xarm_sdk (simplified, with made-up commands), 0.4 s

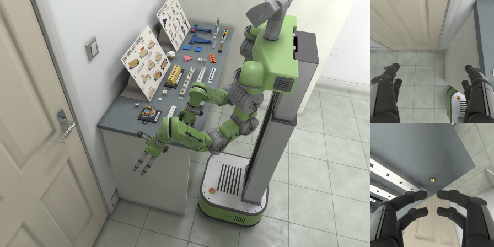R 357 209 48, 26 26 -93, -72 69 0, 15, tips 18 -16 130, 18 16 130, -18 16 131, -18 -16 131. L 443 460 127, 46 0 -89, 0 -100 0, 126, tips 18 74 147, 18 -74 147, -18 -74 147, -18 74 147. Base. Camera 116 1126 1085, 16 -68 -71, -96 -26 3
right.set_servo_cartesian([356.7, 209.3, 48.0, -179.7, 21.7, -133.5])
right.set_gripper_position(103)
right.move_thumb(18.2, -15.7, 130.4)
right.move_index(18.4, 15.5, 130.4)
right.move_middle(-18.4, 15.5, 130.6)
right.move_ring(-18.4, -15.6, 130.5)
left.set_servo_cartesian([442.6, 459.9, 126.6, 179.9, -27.4, -0.1])
left.set_gripper_position(850)
left.move_thumb(18.4, 74.0, 146.6)
left.move_index(18.4, -74.1, 146.5)
left.move_middle(-18.4, -74.1, 146.5)
left.move_ring(-18.4, 74.1, 146.5)
base.move(0.0, 0.0, 0.0)

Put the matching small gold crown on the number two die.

right.set_servo_cartesian([356.0, 209.2, 31.1, -180.2, 21.8, -133.2])
right.set_gripper_position(106)
right.move_thumb(18.2, -15.8, 130.7)
right.move_index(18.4, 15.9, 130.5)
right.move_middle(-18.4, 15.6, 130.4)
right.move_ring(-18.4, -15.6, 130.3)
left.set_servo_cartesian([442.9, 460.0, 126.4, 179.9, -27.4, -0.1])
base.move(0.0, -0.1, 0.0)
